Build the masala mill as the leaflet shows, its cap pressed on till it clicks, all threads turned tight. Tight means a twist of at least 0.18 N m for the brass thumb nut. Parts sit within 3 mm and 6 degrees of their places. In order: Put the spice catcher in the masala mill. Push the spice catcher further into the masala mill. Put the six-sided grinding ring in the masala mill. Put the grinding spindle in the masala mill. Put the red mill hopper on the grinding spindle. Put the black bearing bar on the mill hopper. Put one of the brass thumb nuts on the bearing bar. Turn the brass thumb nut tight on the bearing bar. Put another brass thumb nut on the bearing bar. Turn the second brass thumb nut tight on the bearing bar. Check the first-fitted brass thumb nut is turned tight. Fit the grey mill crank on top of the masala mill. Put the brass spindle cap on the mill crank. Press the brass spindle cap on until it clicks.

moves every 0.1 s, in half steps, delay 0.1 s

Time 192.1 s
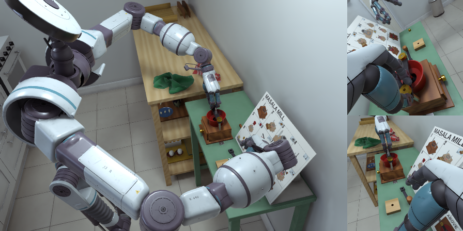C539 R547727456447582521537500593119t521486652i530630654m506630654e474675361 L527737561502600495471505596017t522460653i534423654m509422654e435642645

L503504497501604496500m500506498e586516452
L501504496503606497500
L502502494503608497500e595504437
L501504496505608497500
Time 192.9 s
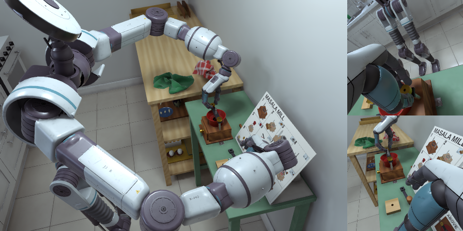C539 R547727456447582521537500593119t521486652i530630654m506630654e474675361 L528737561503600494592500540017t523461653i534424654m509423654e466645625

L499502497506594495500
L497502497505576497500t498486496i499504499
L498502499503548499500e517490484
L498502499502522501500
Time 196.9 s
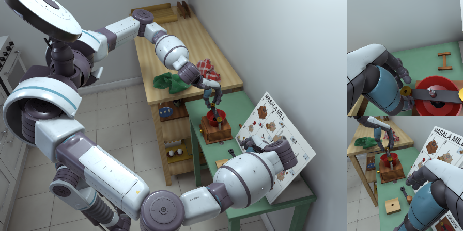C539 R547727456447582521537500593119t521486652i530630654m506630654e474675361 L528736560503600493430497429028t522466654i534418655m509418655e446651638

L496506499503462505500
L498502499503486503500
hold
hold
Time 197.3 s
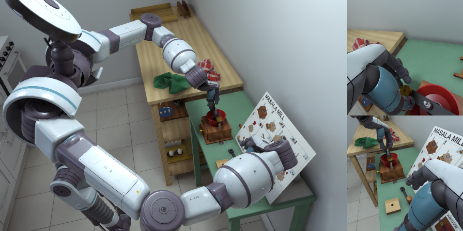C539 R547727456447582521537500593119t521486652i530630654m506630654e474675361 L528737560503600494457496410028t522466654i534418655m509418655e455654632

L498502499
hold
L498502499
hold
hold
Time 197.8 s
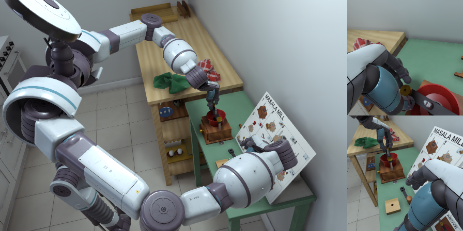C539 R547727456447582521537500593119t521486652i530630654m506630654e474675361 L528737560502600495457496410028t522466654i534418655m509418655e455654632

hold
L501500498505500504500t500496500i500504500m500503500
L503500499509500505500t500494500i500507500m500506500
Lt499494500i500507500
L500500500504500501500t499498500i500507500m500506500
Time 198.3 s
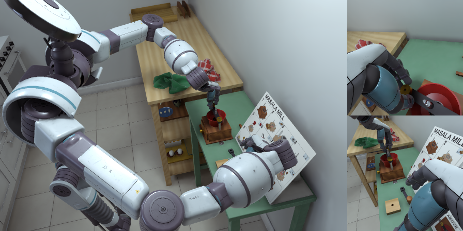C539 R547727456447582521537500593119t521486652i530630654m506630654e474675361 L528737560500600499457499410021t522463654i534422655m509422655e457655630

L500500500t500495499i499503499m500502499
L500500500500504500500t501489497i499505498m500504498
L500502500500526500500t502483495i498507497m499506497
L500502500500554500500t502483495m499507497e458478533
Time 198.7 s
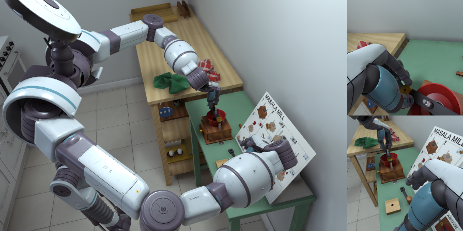C539 R547727456447582521537500593119t521486652i530630654m506630654e474675361 L528737560500600499455499411018t521462654i534424655m509423655e458655630

L499500502500584500500
L499500502498602499500i499508497
L499500502498612499500e399470561
L499500502498612499500
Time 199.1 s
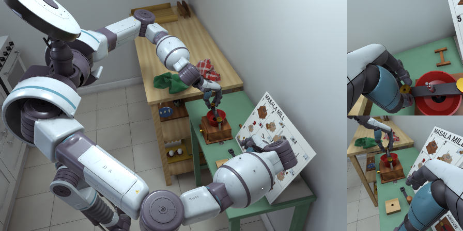C539 R547727456447582521537500593119t521486652i530630654m506630654e474675361 L528737560499600500412499452017t522461653i534424655m508423654e446650638

L502500501496600499500
L502500501496588499500
L502500501496578499500e461478517
L501500498496572499500
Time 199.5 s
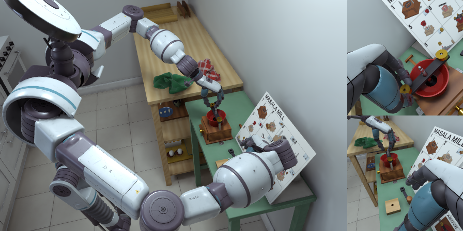C539 R547727456447582521537500593119t521486652i530630654m506630654e474675361 L527737560499600501402499518017t522461653i534424654m508423654e431646646

L501500498497564501500
L503500499497560501500
L503500499498554499500
L503500499498552499500t500485495
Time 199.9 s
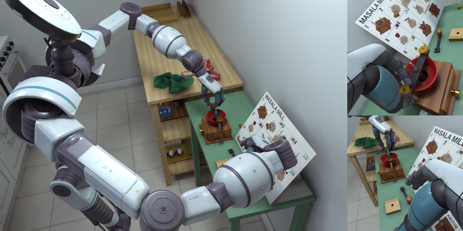C539 R547727456447582521537500593119t521486652i530630654m506630654e474675361 L528737560500600500419500559017t522461653i534424654m508424654e428642647

L501500498500552500500
L503500499499554502500
L503500499499558502500
L501500496499566502500
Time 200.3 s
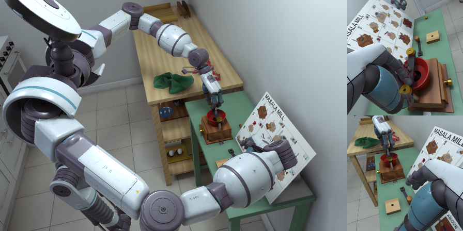C539 R547727456447582521537500593119t521486652i530630654m506630654e474675361 L528737560500600500445500584017t522462653i534425654m508424654e431642646

L501500496499576502500
L501500496499586502500
L501500496499596502500
L501500496501606503500
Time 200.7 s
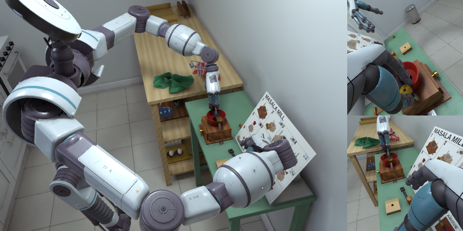C539 R547727456447582521537500593119t521486652i530630654m506630654e474675361 L528737560501600499497501600017t522462653i534425654m508424654e440645642

L501498496503612503500e597512438
L501498496503614503500
L499498496504614501500e593500430
L499500496504614501500t498484496m501505498e587492431
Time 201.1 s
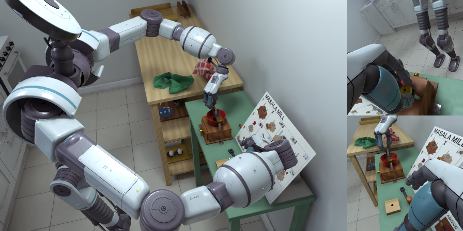C539 R547727456447582521537500593119t521486652i530630654m506630654e474675361 L528737560501600498567501574017t523462653i534425654m508424654e457649632

L499498496504616501500e580482433
L499498497506616502500
L499498497506608502500e551484451
L499498497506590502500
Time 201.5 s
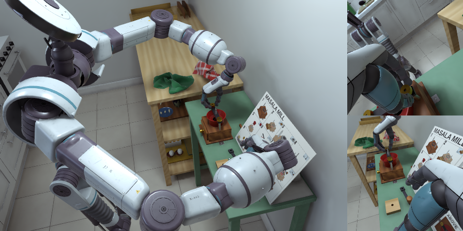C539 R547727456447582521537500593119t521486652i530630654m506630654e474675361 L528738560501600498600499504017t522462653i534425654m509424654e471647620

L499498497504564501500
L498500499504532501500
hold
L498498499
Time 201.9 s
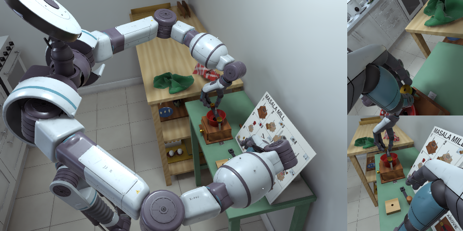C539 R547727456447582521537500593119t521486652i530630654m506630654e474675361 L528738560500600498594500467017t522461653i534424654m510424654e476645615

hold
Lt499491498i499504499m500503499
L498496499t500499500i500501500m500501500
L498492499503490499500t500501500i500499500m500499500
L498490499503466499500e493498508
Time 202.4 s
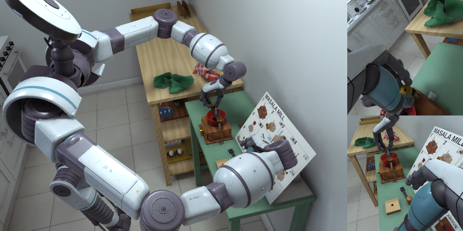C539 R547727456447582521537500593119t521486652i530630654m506630654e474675361 L528737560500600499594500467019t522463654i534423655m510423655e476645615

L499490502500436500500t500500499i500499500m500499500e484500518
L499490502500412500500t500500499m500499500e470506530
L499490502500398500500t500504500i500496500m500496500e455508543
L499486502500392500500t500504500m500496500e443506554
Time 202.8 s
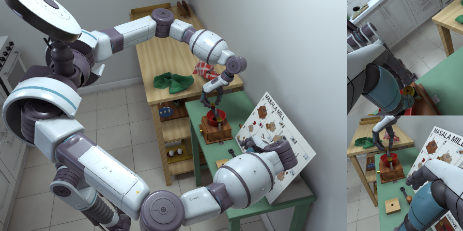C539 R547727456447582521537500593119t521486652i530630654m506630654e474675361 L528735560500600500599500514022t522464653i535422655m510422655e473645618

L499484504498390499500t500502500i499497500e433502561
L499488502498390499500e421500565
L499490502496390499500e412496567
L497498501496390499500e409494564
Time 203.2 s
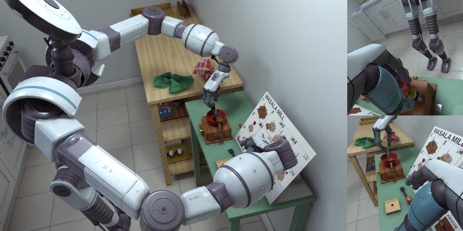C539 R547727456447582521537500593119t521486652i530630654m506630654e474675361 L528732560500600501561499579028t522467653i534418655m510418655e460645629

L497500503498392499500t499500500
L499500502499396497500
L497500501499404497500
L496500499497418497500e433484534
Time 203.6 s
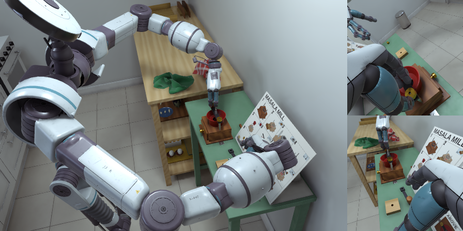C539 R547727456447582521537500593119t521486652i530630654m506630654e474675361 L528732560499600501492499600028t521467653i534418655m510418655e443644641

L498500499497428497500
L500502500499434497500
L498502499501438498500
L498500499501442498500
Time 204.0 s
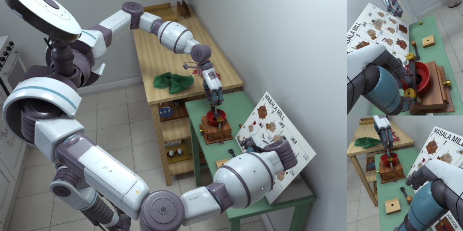C539 R547727456447582521537500593119t521486652i530630654m506630654e474676361 L528732560499600500444500583028t521467653i534418655m510418655e432641646

L498500499501444498500
L498500499501444498500
L498502499501444498500
L500506500501442498500
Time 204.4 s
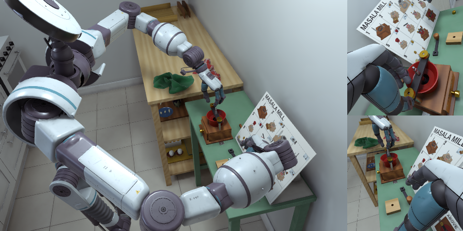C539 R547727456447582521537500593119t521486652i530630654m506630654e474675361 L528732560499600499416500555028t521467653i534418655m510418655e428641648

L500508500501442498500
L500508500501438498500
L501510498501428498500
L501514498503420499500e548518479
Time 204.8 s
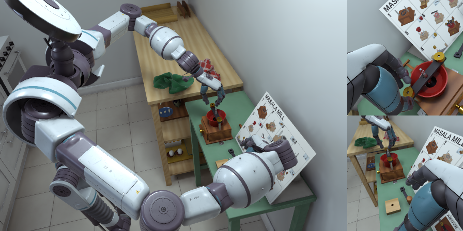C539 R547727456447582521537500593119t521486652i530630654m506630654e474675361 L528734560499600498401500515028t521467653i534418655m510418655e428644647

L501514498503410499500e568520469
L503508499503400499500e587524456
L501508498502394501500e599530445
L503504499504392501500e603532438
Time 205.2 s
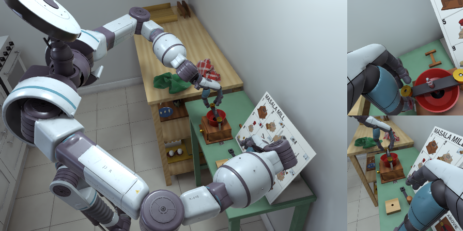C539 R547727456447582521537500593119t521486652i530630654m506630654e474675361 L528736560500600497412499452028t521467653i534418655m510418655e440648642

L500506500504404501500
L499506497505420504500
L498502499505448504500
Le526504479
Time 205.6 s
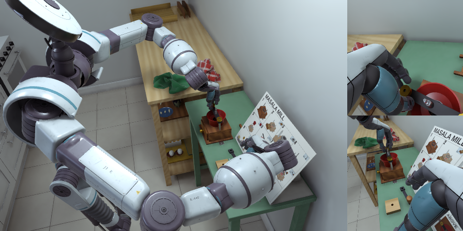C539 R547727456447582521537500593119t521486652i530630654m506630654e474676361 L528737560501600498457499410028t521467653i534418655m510418655e456654631

hold
hold
Lt500499500i500502500m499501500
Lt500496500i500505500m499505500
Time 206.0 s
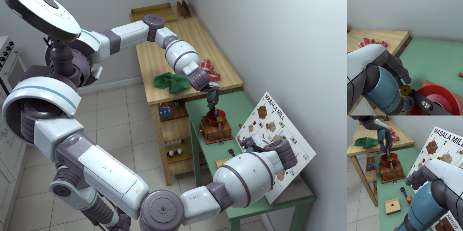C539 R547727456447582521537500593119t521486652i530630654m506630654e474675361 L528738560500600500462500408028t521467653i534418655m510418655e459655629

Lt500492500i500506500m500508500
Lt500490500i500506500m500505500
L500498500t500501500m500501500
L500500500500504500500t501495498i499503498m500503498
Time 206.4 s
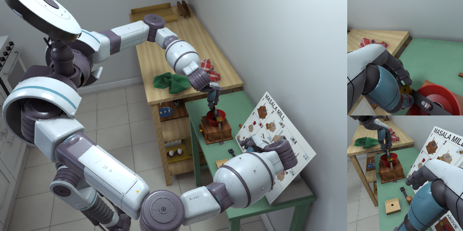C539 R547727456447582521537500593119t521486652i530630654m506630654e474675361 L528737560500600500461500408019t521462654i534423655m509423655e459655629

L500500500500526500500t501490496i499506497m500506497
L500500500500554500500t501489497i499505498
L500498500498584499500e431472552
L500498500498604499500
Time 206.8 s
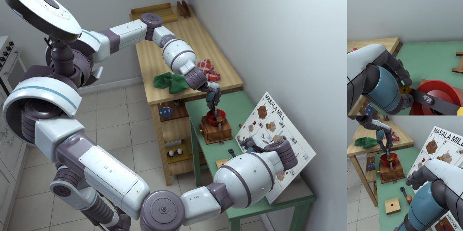C539 R547727456447582521537500593119t521486652i530630654m506630654e474675361 L528738560499600500440500420018t521462653i534424654m509424654e455654632

L500498500498614499500t501488497i499505499e399466563
L500498500498612499500t501487497i499506499m499506498
L500500500496602499500t501486496i499507498m499507497
L500500500496592499500
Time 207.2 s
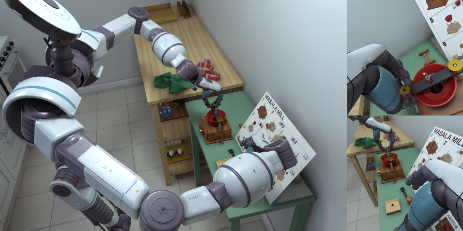C539 R547727456447582521537500593119t521486652i530630654m506630654e474675361 L528737560499600501401499484017t521462653i534424655m509424654e438647643

L500500500496582499500e456478520
L500500500496572501500m500506498
L501500498497564501500
L499500496497558501500
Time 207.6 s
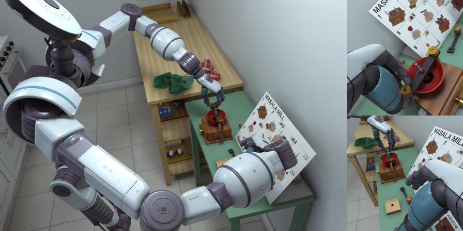C539 R547727456447582521537500593119t521486652i530630654m506630654e474676361 L528737561500600501408500538019t524462653i533420656m509426654e429643647

L496500492497556501500t498486496i500512496m500502499
L495500490497554503500t500485496m500502499
L493500489499554504500
L490500486499556504500
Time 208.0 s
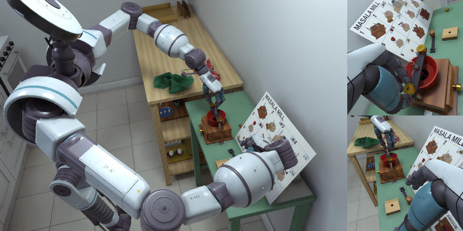C539 R548727456447582521537500593119t521486652i530630654m506630654e474675361 L530737562501600500428501569017t520461653i532418656m508430652e429642647

L484500485501562504500
L480500483500568506500i501515497m500501500
L478500485500576508500
L471500485500588508500m500501500
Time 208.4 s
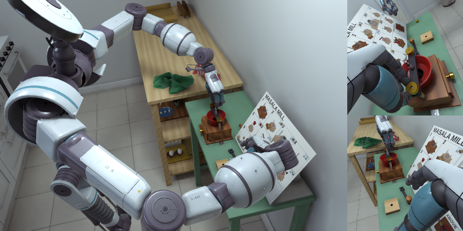C539 R548728456446582521537500593119t521486652i530630654m506630654e474675361 L532737562503600501460501592009t520455651i530419656m508431652e434643645

L466502487500598508500t502493498i503515496m500502500
L461502490501610511500
L468500496502614507500t503496499e593516443
L480502504502580507500i499511497m500502500
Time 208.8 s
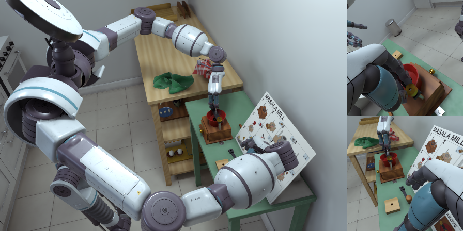C539 R547727455446582521537500593119t521486652i530630654m506630654e474676361 L530737559503600499526500597001t513449649i534424655m508432652e447647638

Lt510495500m500502499
L493512510t509495500i498509497m500503499
hold
Lt509495500
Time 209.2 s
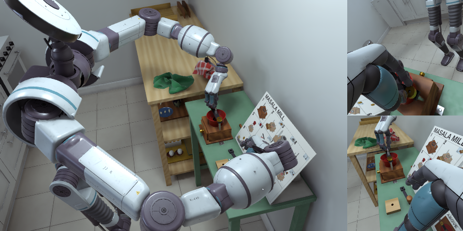C539 R547727456447582521537500593119t521486652i530630654m506630654e474676361 L529736559502600498549501587000t513448649i534426655m509432653e454648633

R499500502 L499500502500500500500i499511497
hold
hold
Lt507500501i498507498m500501500
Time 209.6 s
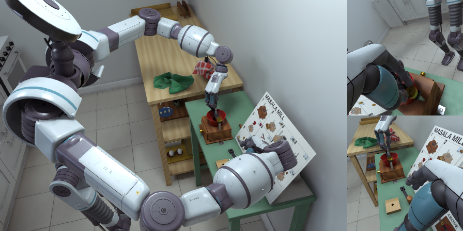C539 R547727456447582521537500593119t521486652i530630654m506630654e474676361 L529735558503600498549501587000t515449650i535427655m509432653e454648634

Lt507503502i498506499m500500501
hold
Lt506507502i499501499m500496501
L498502506t505512502i500492500m500489501
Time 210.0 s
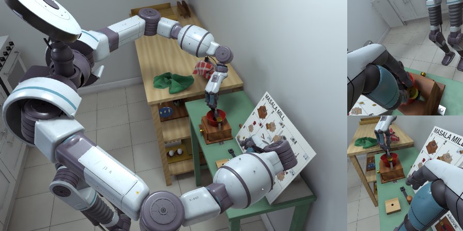C539 R547727456447582521537500593119t521486652i530630654m506630654e474676361 L529735558503600498549501587001t516451651i534427656m509432654e454648633

L498496506t505515502i500491500m500487501
L496488505t504515502i500492499
L497474501t502510501i500497499
L498468499t500503500
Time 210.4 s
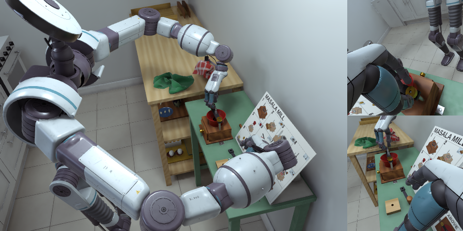C539 R547727456447582521537500593119t521486652i530630654m506630654e474676361 L529733559502600498549501587027t522466653i534418655m509419655e454647634

L499480497t499500500
Lt499498500
Lt500499500
hold
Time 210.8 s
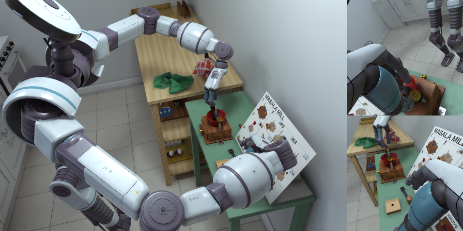C539 R547727456447582521537500593119t521486652i530630654m506630654e474676361 L529730559502600498549500587029t521467653i534418655m509418655e453646634

hold
L496504505501500503500
L493508510501500504500
L493508508
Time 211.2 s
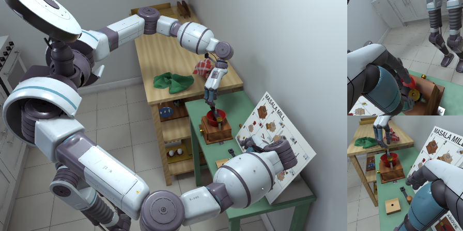C539 R547727456447582521537500593119t521486652i530630654m506630654e474676361 L528730560501600499549501587028t521467653i534418655m509418655e454646634

L497506503499496502500
L500502500500478500500e484492512
L500504500500452500500
L499502502500426500500
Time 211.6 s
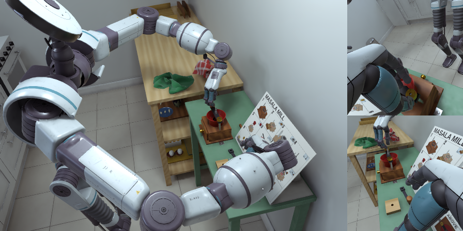C539 R547727456447582521537500593119t521486652i530630654m506630654e474676361 L528731560500600499540501592028t521467653i534418655m509418655e452646635

L497502501500410500500e421488545
L497500501501408498500
L498500499499412497500
L500500500499422497500
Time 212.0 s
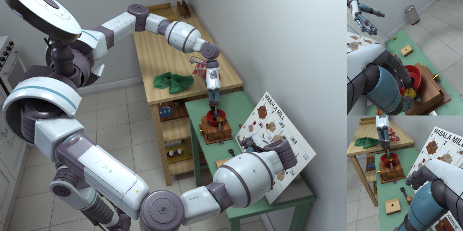C539 R547727456447582521537500593119t521486652i530630654m506630654e474675361 L528732560499600500481500598028t521467653i534418655m509418655e439644643

L500500500499432497500
L500500500499438497500e464488514
L500500500499440497500
L501498498499442497500
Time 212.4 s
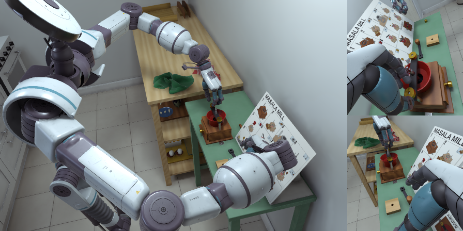C539 R547727456447582521537500593119t521486652i530630654m506630654e474676361 L528732560499600499438500579028t521467653i534418655m509418655e430642647

L499502497501444498500e479514508
L499502497501444498500e482528505
L500506500501442498500e487534502
L502510501501438498500
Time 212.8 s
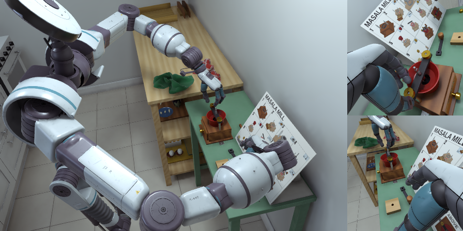C539 R547727456447582521537500593119t521486652i530630654m506630654e474676361 L527732560499600499413500549028t521467653i534418655m509418655e426644648

L502520501501436498500
L503522499501436498500
L501518498501436498500
L502512501501446498500
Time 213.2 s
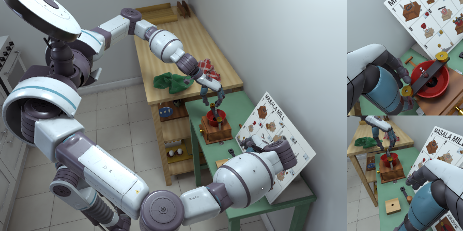C539 R547727456447582521537500593119t521486652i530630654m506630654e474675361 L528736560500600499400500507028t521467653i534418655m509418655e427649647

L500506500503470499500
hold
hold
L500500500500500500500
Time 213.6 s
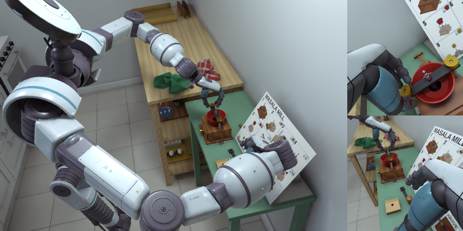C539 R547727456447582521537500593119t521486652i530630654m506630654e474675361 L528737560500600499401500488028t521467653i534418655m509418655e431652645

Lt500497500i500503500m500504500
Lt500494500i500507500m500506500
Lt500491500i500509500m500506500
Lt500501500i500506500m500506500
Lt500498499i500501499m500502499
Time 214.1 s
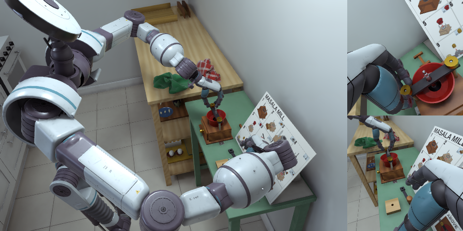C539 R547727456447582521537500593119t521486652i530630654m506630654e474675361 L528737560500600499401500488020t521463654i534423655m509423655e431652645

L500500500500498500500t501491497i499503498m500504497
L500500500502508501500t501485496i498505498m500506497
L500500500500530500500t502483496i498507498m500508497
L500500500500552500500t502484496i499507498
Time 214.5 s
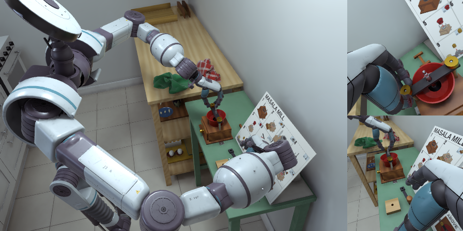C539 R547727456447582521537500593119t521486652i530630654m506630654e474675361 L528737560500600500401500489018t521463653i534424654m509424655e431652645

L499498502500564500500
L500500500500570500500t500485496
L500500500497568501500
L500500500497564501500e499476504
